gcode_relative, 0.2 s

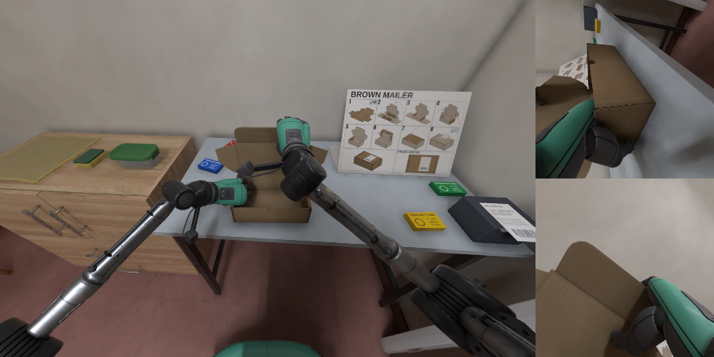R 589 -43 204, 74 1 -67, 67 2 74, 37, tips 15 18 124, 21 71 125, 4 70 125, -13 71 122, -27 76 108. L 543 95 21, 69 1 -72, -1 100 1, 3, tips 14 -37 124, 21 -55 124, 4 -55 123, -12 -56 121, -27 -58 109. Base. Head 0 34. Camera 153 -1 470, 73 0 -69, 0 -100 0

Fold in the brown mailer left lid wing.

T1 G91 G1 X-0.9 Y0.1 Z-2.2 A-0.2 B-4.6 C0.1 S41.0
T1 M100 (thumb) -0.2 -2.3 -1.1
T1 M100 (index) 0.0 4.7 0.0
T1 M100 (middle) 0.0 4.7 0.0
T1 M100 (ring) 0.0 3.8 0.0
T1 M100 (little) -0.2 5.1 0.0
T2 G91 G1 X0.0 Y0.0 Z0.0 A0.0 B0.0 C0.0 S0.0
